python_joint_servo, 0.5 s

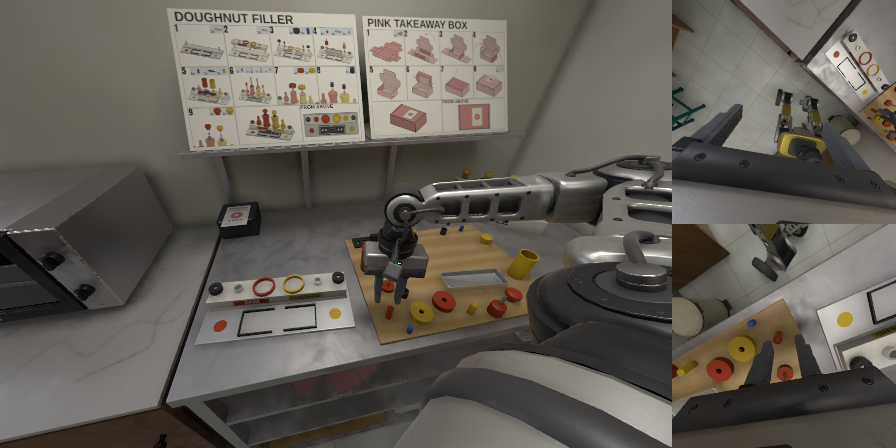R joints 61 88 -74 131 -91 81 84, 274 -317 85, -10 10 -99, 66 75 0, 30. L joints 160 39 -119 93 -38 107 -131, 330 200 468, 0 0 -100, 0 -100 0, 110. Torso joints 436. Base. Head -38 36. Camera 109 -53 485, 64 -49 -59, -61 -79 0
right.servo_j([1.071, 1.540, -1.300, 2.294, -1.592, 1.418, 1.468])
right.gripper.move(0.030)
left.servo_j([2.793, 0.673, -2.085, 1.628, -0.660, 1.875, -2.293])
left.gripper.move(0.110)
torso.move(0.436)
base.move(0.000, 0.000, 0.000)
head.move(-0.655, 0.629)

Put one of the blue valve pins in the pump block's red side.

right.servo_j([0.962, 1.742, -1.394, 2.372, -1.599, 1.235, 1.409])
right.gripper.move(0.027)
head.move(-0.654, 0.628)
